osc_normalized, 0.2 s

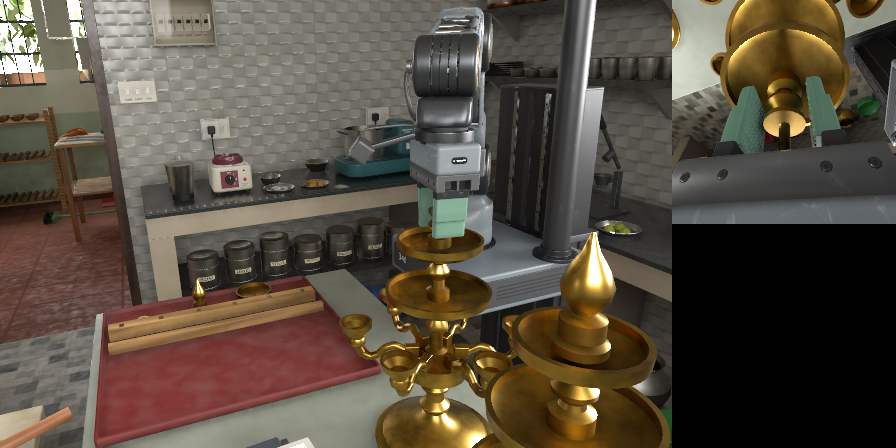R 379 410 325, 1 0 -100, -19 -98 0, 38. Base. Camera 727 946 528, -34 -89 -31, -93 37 -3

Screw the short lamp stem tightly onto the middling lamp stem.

[0.000, 0.000, -0.002, -0.012, -0.001, 0.713, 0.18, 0.000, 0.000, 0.000]
